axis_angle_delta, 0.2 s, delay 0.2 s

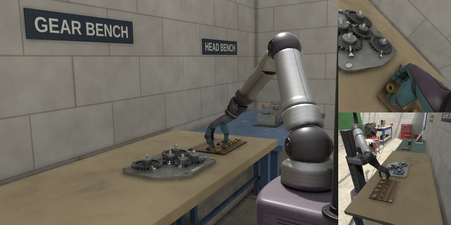R 525 -325 892, 0 0 -100, 96 29 0, 40, tips 15 19 124, 21 74 126, 4 75 126, -12 76 121, -28 77 109. Base. Camera -191 924 1241, 61 -78 -14, -79 -61 -3

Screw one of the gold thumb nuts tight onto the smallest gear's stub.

position: 0.0 -0.1 -1.8; gripper: 2.5; thumb: 0.0 0.7 0.0; index: 0.0 -1.0 0.0; middle: 0.0 -0.9 0.0; ring: 0.0 -0.8 0.0; little: 0.0 -0.8 0.0
base: 0.0 0.0 0.0
